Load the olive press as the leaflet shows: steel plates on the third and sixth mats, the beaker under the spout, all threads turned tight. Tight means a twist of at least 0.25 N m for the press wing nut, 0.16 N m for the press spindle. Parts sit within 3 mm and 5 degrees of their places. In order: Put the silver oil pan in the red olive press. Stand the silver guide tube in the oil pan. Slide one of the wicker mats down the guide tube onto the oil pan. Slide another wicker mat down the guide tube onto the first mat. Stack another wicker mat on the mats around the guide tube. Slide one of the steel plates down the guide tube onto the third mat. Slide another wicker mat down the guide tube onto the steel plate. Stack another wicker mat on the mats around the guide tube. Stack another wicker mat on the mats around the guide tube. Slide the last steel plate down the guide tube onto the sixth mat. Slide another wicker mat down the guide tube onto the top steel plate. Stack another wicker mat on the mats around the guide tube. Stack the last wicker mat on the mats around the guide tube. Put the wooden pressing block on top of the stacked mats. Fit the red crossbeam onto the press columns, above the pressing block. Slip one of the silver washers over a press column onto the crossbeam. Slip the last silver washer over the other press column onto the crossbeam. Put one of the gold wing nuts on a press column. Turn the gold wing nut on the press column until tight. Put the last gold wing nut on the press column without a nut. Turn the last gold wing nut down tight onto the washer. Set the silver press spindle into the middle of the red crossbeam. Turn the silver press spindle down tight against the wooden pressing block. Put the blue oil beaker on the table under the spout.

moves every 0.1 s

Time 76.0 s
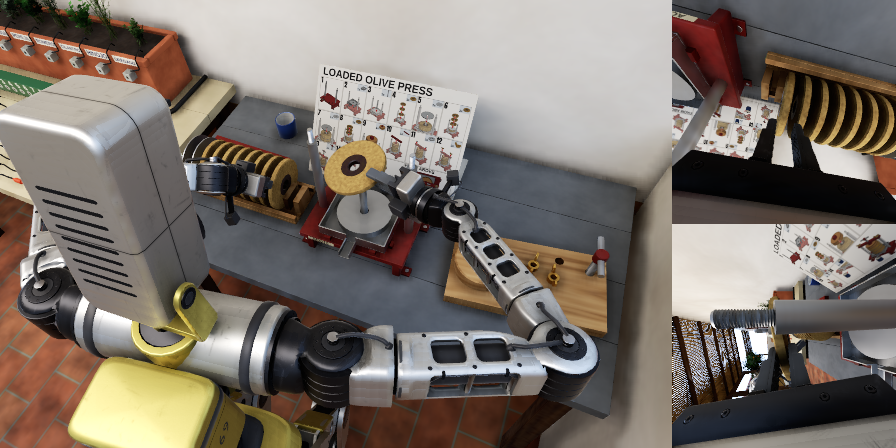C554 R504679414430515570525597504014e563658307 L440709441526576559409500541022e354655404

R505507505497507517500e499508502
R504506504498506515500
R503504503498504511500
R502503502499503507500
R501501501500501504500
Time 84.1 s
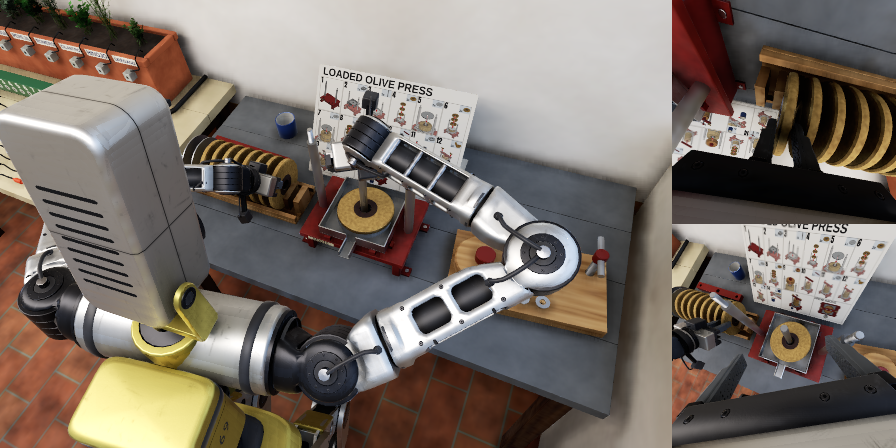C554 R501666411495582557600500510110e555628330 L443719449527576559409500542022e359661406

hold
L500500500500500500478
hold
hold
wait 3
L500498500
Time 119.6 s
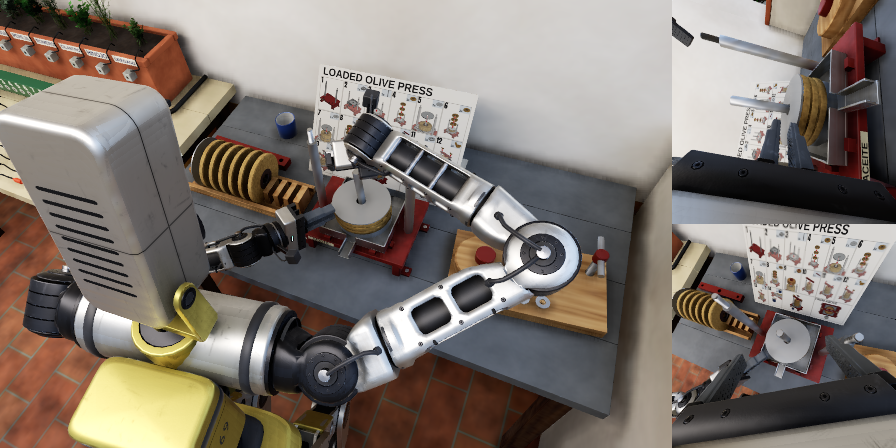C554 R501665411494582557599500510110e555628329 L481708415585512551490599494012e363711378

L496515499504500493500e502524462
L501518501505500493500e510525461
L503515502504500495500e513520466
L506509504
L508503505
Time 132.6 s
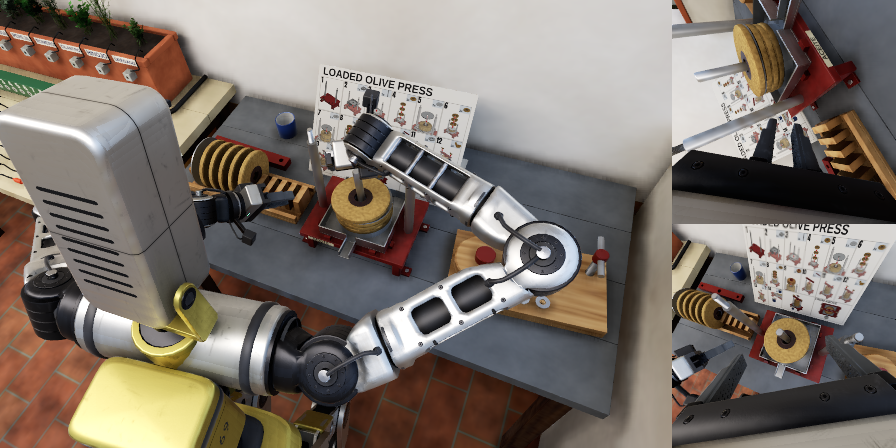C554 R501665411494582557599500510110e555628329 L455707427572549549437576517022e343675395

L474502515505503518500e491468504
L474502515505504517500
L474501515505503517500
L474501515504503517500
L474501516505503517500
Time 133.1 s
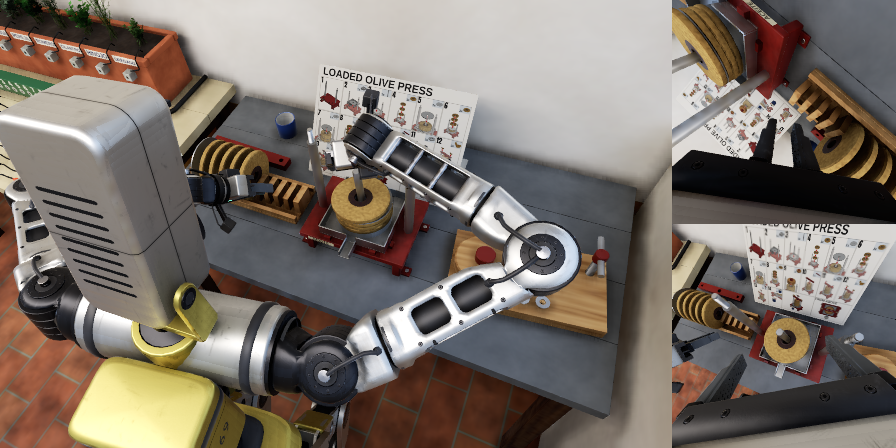C554 R501665411494582557599500510110e555628329 L440708436557565551418550528022e339660396

L474501516505503517500
L474501516505503517500
L474501516505503517500e499486500
L474501516505503517500e499486501
L475500516505503516500
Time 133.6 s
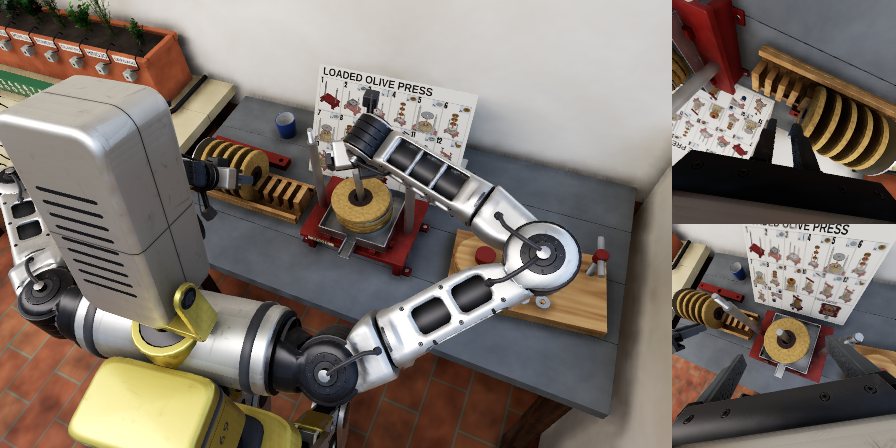C554 R501665411494582557599500510110e555628329 L428709444540574555409521537022e338653396

L478500514504502514500
L483500510503502511500
L490500506502501507500
L495500504501500503500
hold
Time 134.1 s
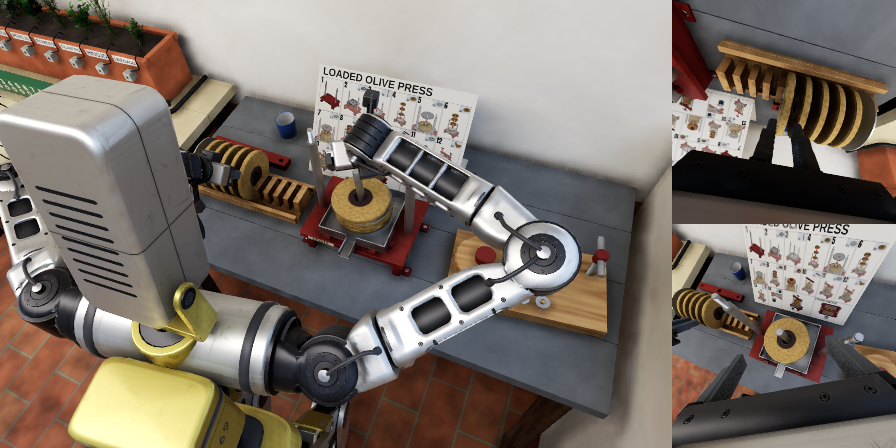C554 R501665411494582557599500510110e555628329 L419709450526577559409500541022e337651396

L500500500
hold
hold
L502507506
L504515512501501500500
L506518514
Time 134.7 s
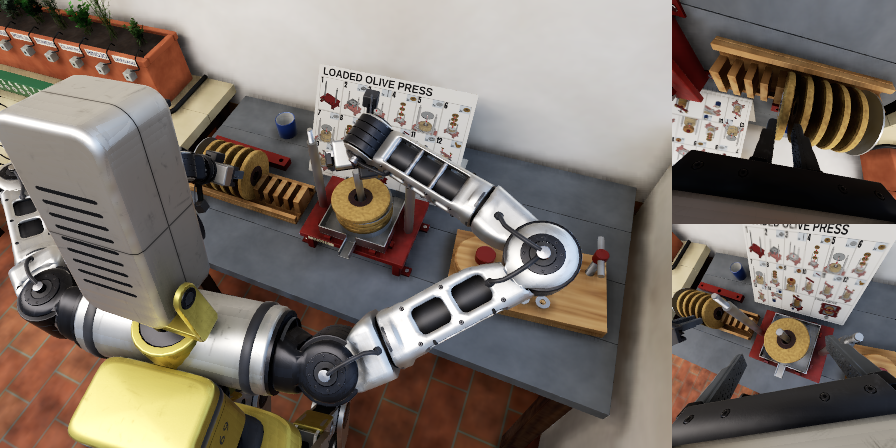C554 R501665411494582557599500510110e555628329 L419712453527576559409500541022e339652397

L506517513
L505516512
L504514510
L503508506e506499504
L501503502e503496502
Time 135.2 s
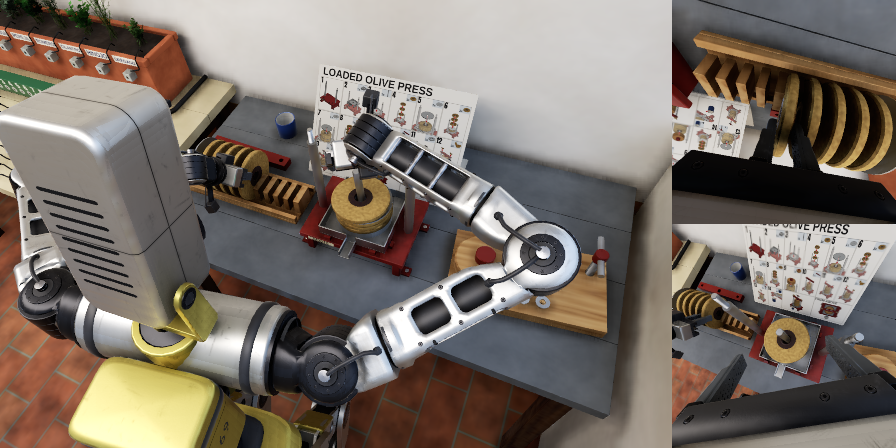C554 R501665411494582557599500510110e555628329 L422720459527576559409500542022e344655400

Le500499500
L500499500500500500478
L500500500
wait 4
L500498500
L500496500
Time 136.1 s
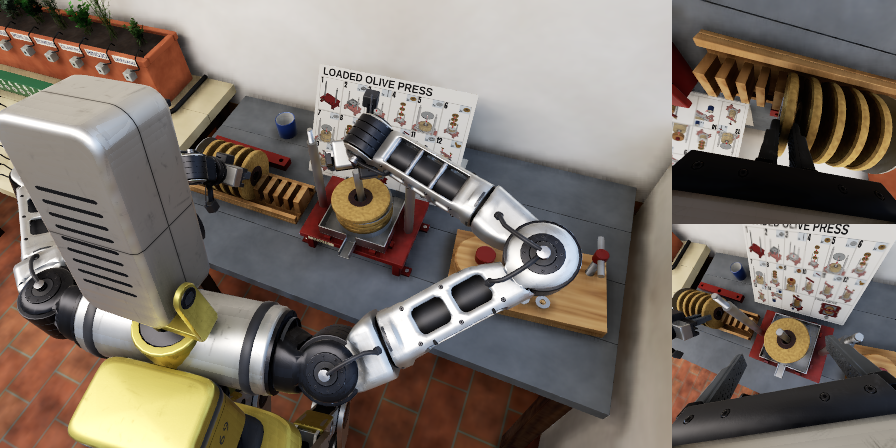C554 R501665411494582557599500510110e555628329 L422720459527576559409500542014e344655400

L500494500
L500492500
L500480500
L500466500
L502458500500500497500
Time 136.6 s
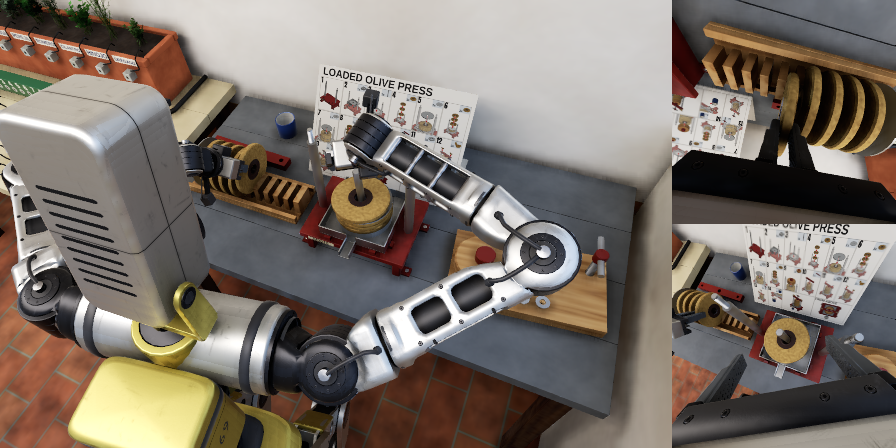C554 R501665412494582557599500510110e555628329 L422713459527576559409500542014e343651399

L505456500499499493500
L513454500497498489500e497485497
L522454501496498485500e502486500
L530456501496498483500e507489503
L534459501496498482500e510492505
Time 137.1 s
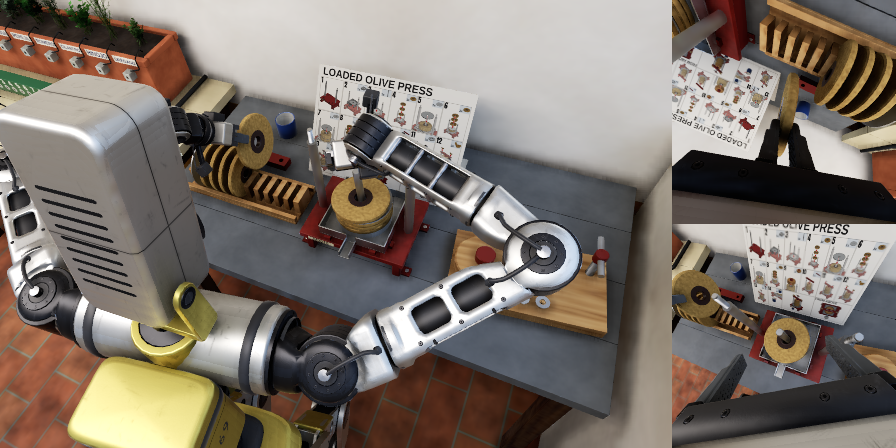C554 R501665411494582557599500510110e555628329 L431686459541573555410523538014e343644398

L538460500497498482500e514492507
L539461500497498483500
L539463499496498483500
L539463498496498483500
L540464496496498482500
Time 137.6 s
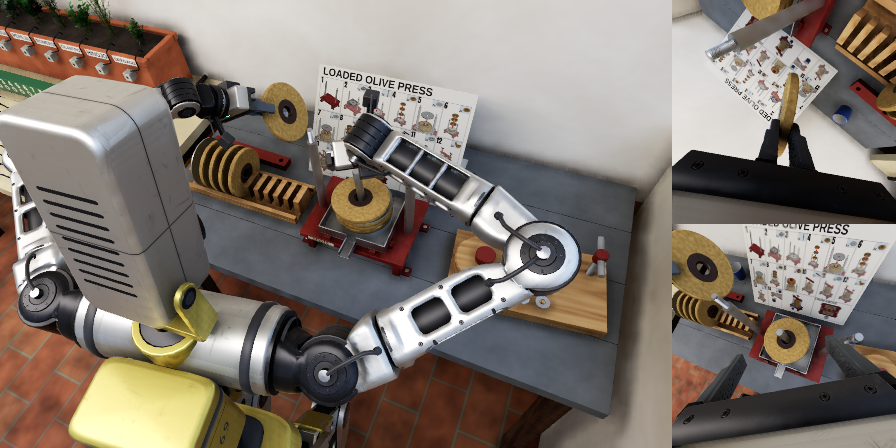C554 R501665411494582557599500510110e555628329 L452665458561561551421554531014e352640403

L541465493496498482500
L541468490496498483500e521495507
L540471487496497483500e521495506
L539480480496497483500e519502506
L536492473496498483500e515511506
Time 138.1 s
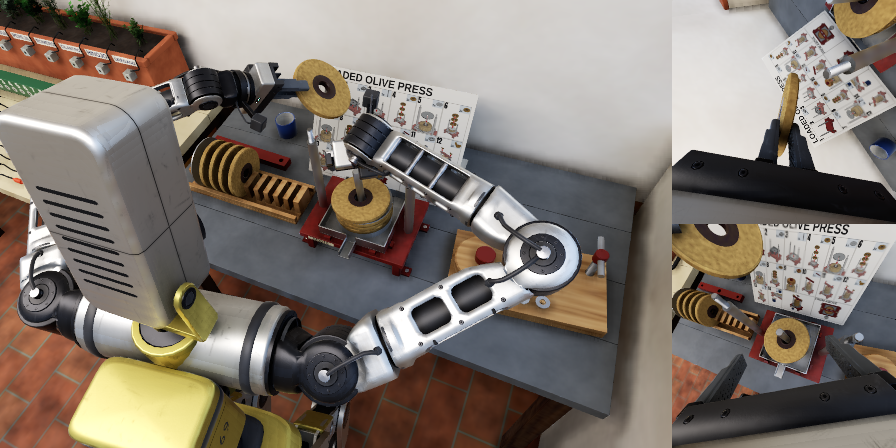C554 R501665411494582557599500510110e555628329 L475649450576543549442578521014e364639406

L529509469495498482500e510524506
L522522468495498482500
L517532469495499483500
L513535471496498482500
L509537473496498482500
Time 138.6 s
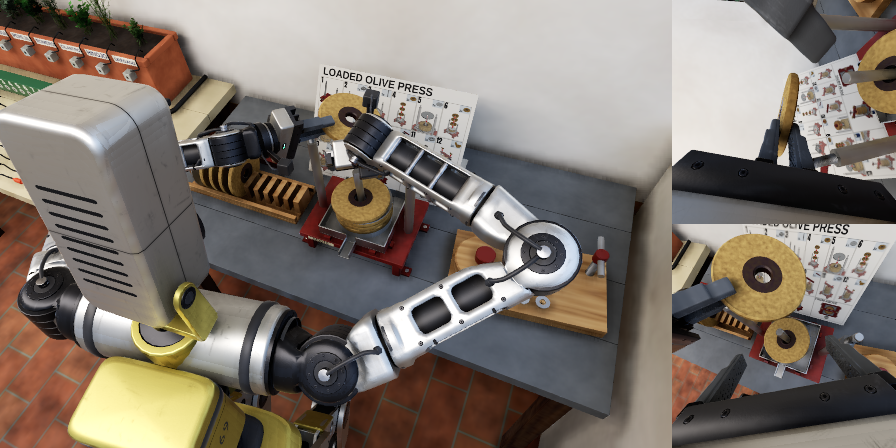C554 R501665411494582557599500510110e555628329 L486662433585522549470595511014e369663408

L507537474495498483500
L506535476496498484500e506565476
L505532479497498485500
L504525484498499489500e506549470
L502516490498499493500e506536474
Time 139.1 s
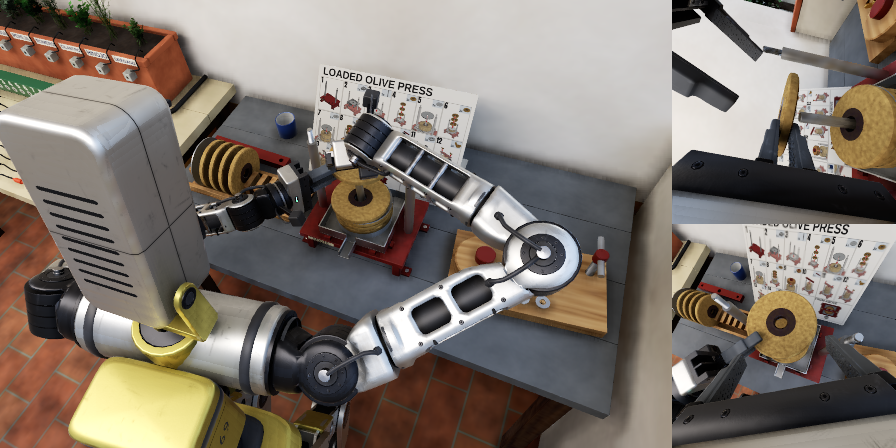C554 R501665411494582557599500510110e555628329 L489680421586502550497600502014e372697394

L501508496e504519485
hold
hold
L500499500501500499500
hold
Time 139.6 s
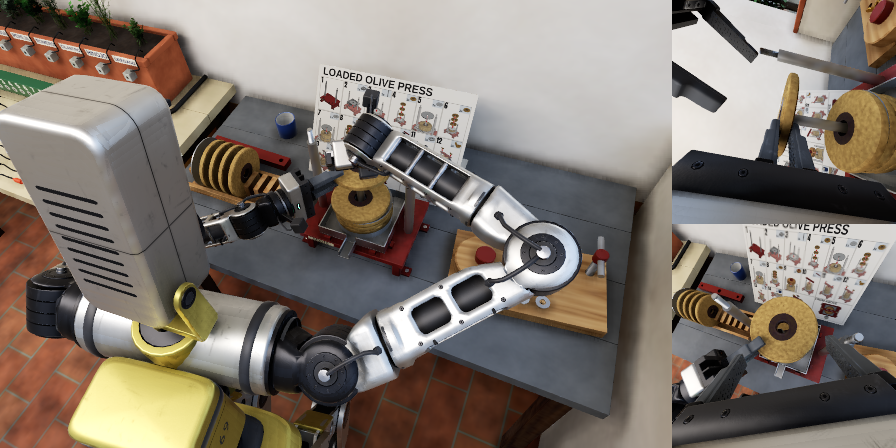C554 R501665411494582557599500510110e555628329 L489682420586500551500600501014e372702390

hold
hold
L496503498
L493508496
L494515497499500500500
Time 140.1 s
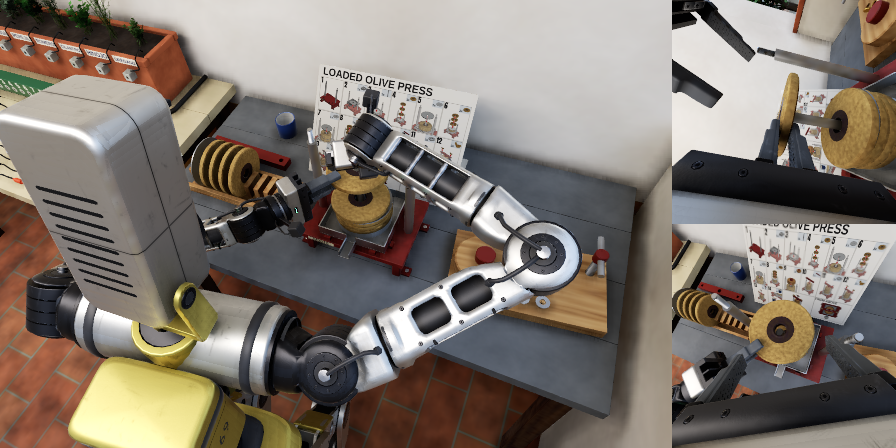C554 R501665411494582557599500510110e555628329 L487685419586500551500600501014e371703388

L499521500
L503529502498500503500e502514486
L505534502497500505500
L505532502497500505500
L504527502497500505510
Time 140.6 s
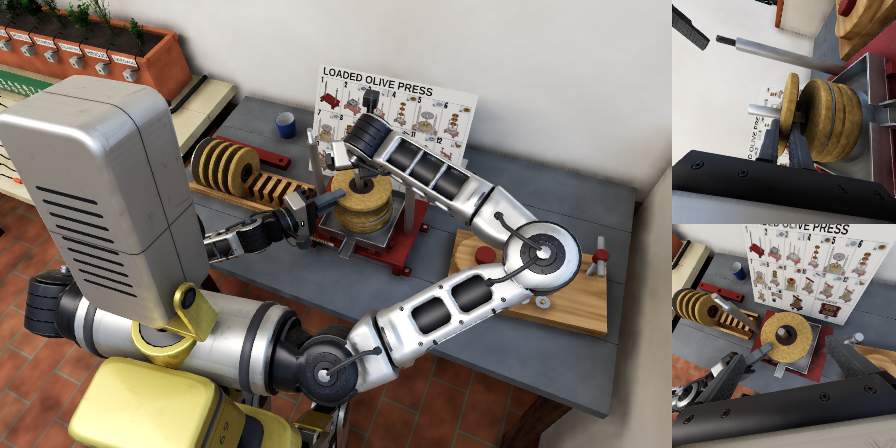C554 R501665411494582557599500510110e555628329 L489701420586509551492600496014e371709383

L502516501498500503504
hold
hold
hold
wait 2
L491499494
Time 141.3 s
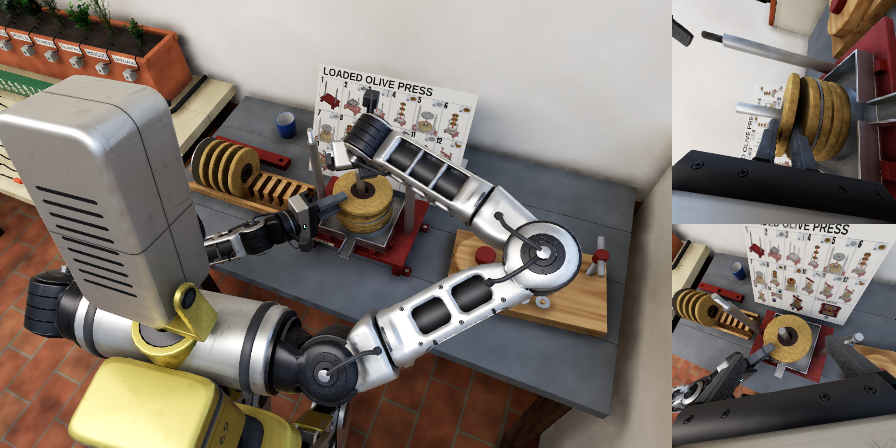C554 R501665411494582557599500510110e555628329 L489704420586511551491599495018e372709382

L482497489
L479497487e478498496
L480498489500500501500e479495498
L481499497502501506500
L481501504503502511504
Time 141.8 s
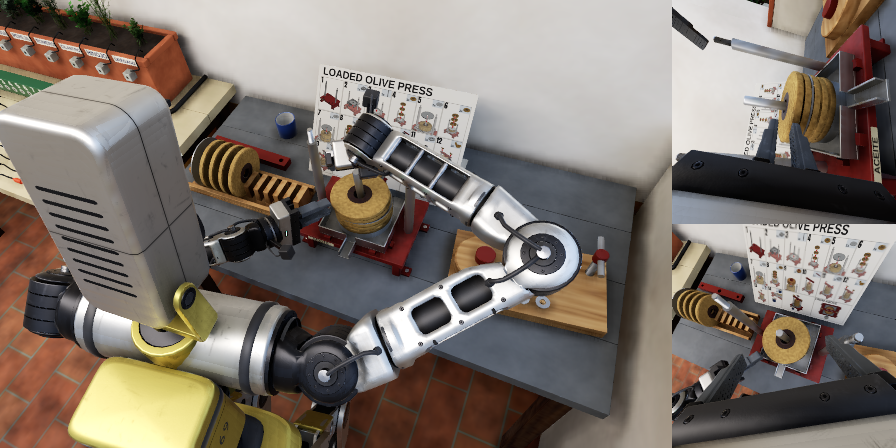C554 R501665411494582557599500510110e555628329 L479703415585513550487599496018e361707382

L477503510504502514500
L474503513505503516500
L472503515505503517500
L472503515505503518500e477458517
L472503515505503517500e481458514
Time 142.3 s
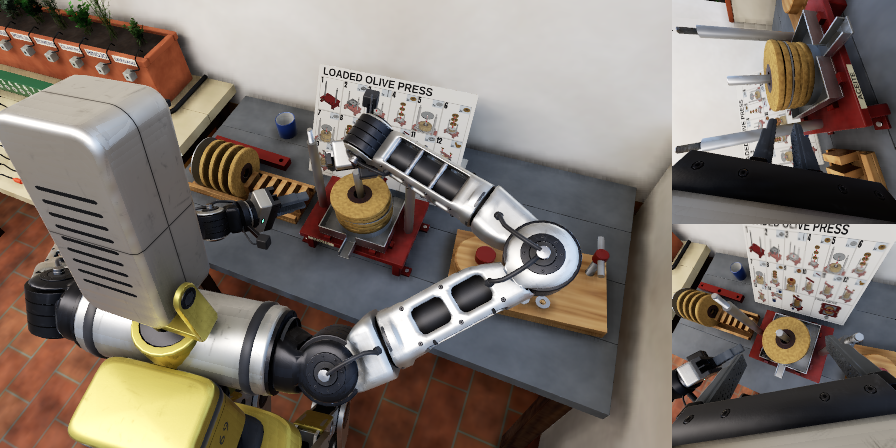C554 R501665411494582557599500510110e555628329 L465704423581533548458591507022e348688392

L471503516505503517500e481462508
L470503515505503517500e484464505
L471503515505503517500e486467503
L471503515505503517500e488471501
L471503515504503518500e490474500
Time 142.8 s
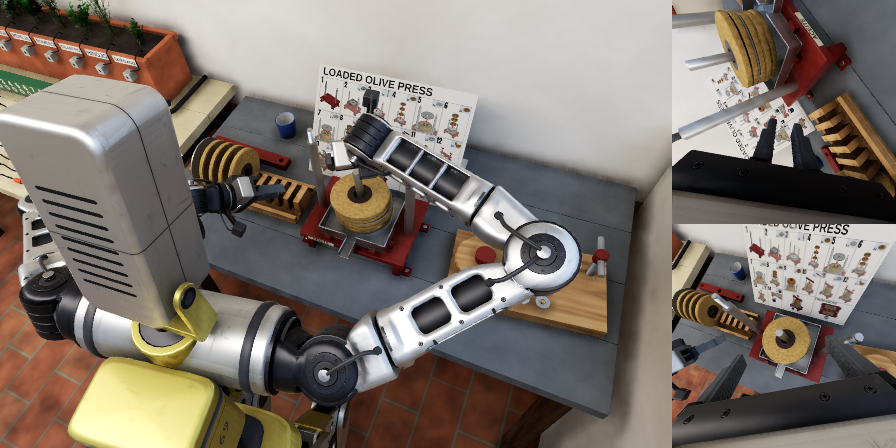C554 R501665411494582557599500510110e555628329 L449706431570552549433572519022e339669395

L470503516504503518500e492476499
L470503516505503517500
L470503515505504517500
L471502515505504517500
L471503516505503517500
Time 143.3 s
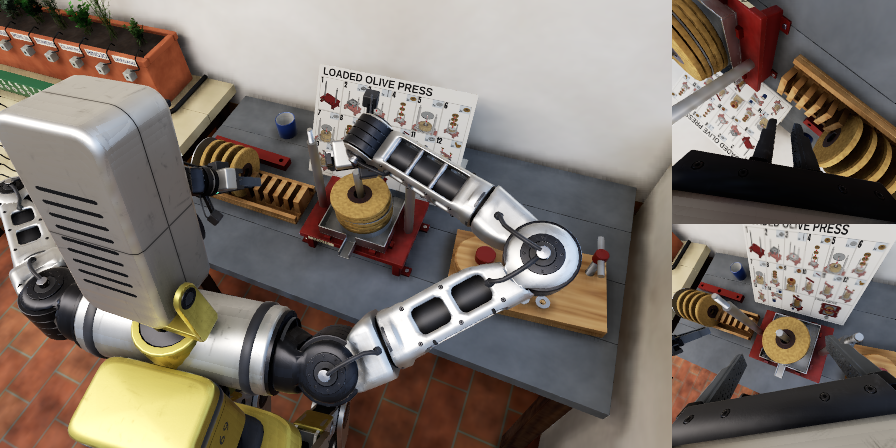C554 R501665411494582557599500510110e555628329 L434707440555566551417547529022e335658393

L471503516505503517500
L471502517505503517500e498487499
L471502517505503517500
L473502516505503516500
L476502515505503514500
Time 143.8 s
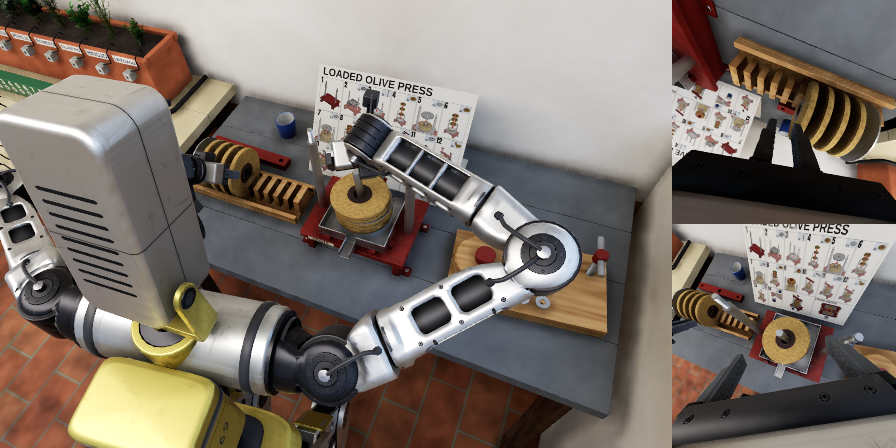C554 R501665411494582557599500510110e555628329 L417708450534575556409512539022e333653392

L482501511503502511500
L489500507502501507500
L495500503501501503500
hold
hold
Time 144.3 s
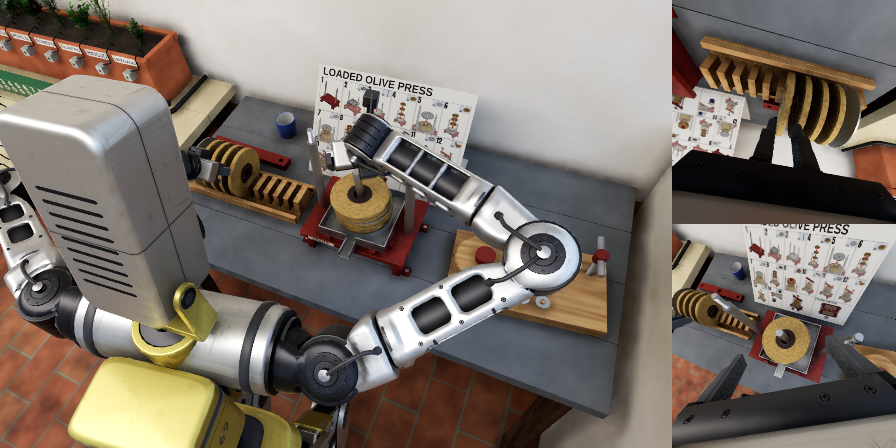C554 R501665411494582557599500510110e555628329 L411709454527577558409500541022e333652392

hold
hold
L502507506
L504514512501500501500
L506518514
L506517514
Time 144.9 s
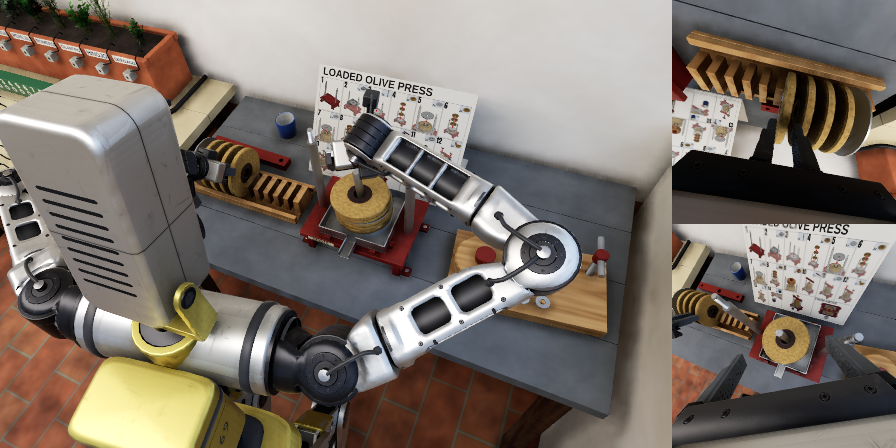C554 R501665411494582557599500510110e555628329 L413715459526577559409499541022e336654395

L505516512
L504514510
L502508506
L501502502
hold
L500500500500500500478
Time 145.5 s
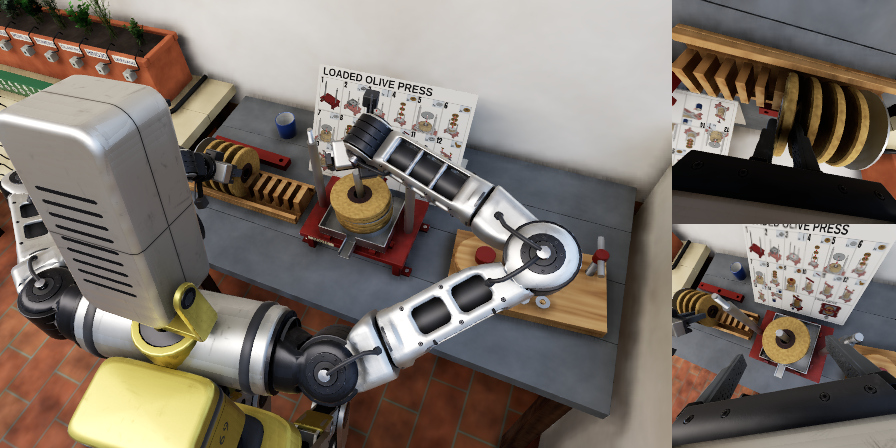C554 R501665411494582557599500510110e555628329 L415719462526576559409499541022e340657397

hold
hold
hold
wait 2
L500498500e501495501
L500496500
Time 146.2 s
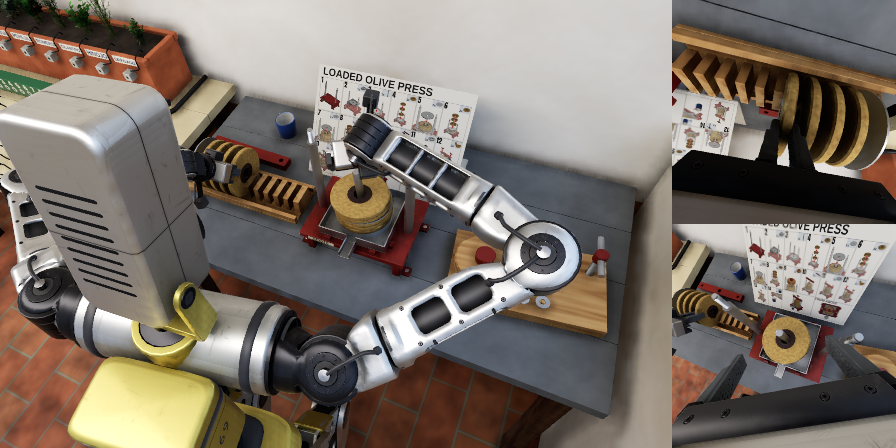C554 R501665411494582557599500510110e555628329 L415719462526577559409499541014e340656397

L500494500
L500492500
L500480500
L501466500500500499500
L504461500500500497500
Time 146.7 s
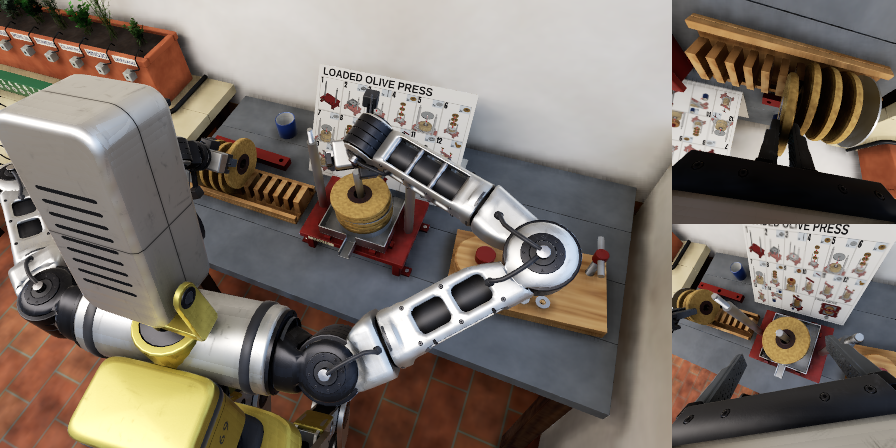C554 R501665411494582557599500510110e555628329 L415710462526577559409500541014e339652397

L508463499499499495500
L520463498498499490500
L532462497497498485500e508490505
L539462497496497483500e513489508
L541462497496498482500e515492509
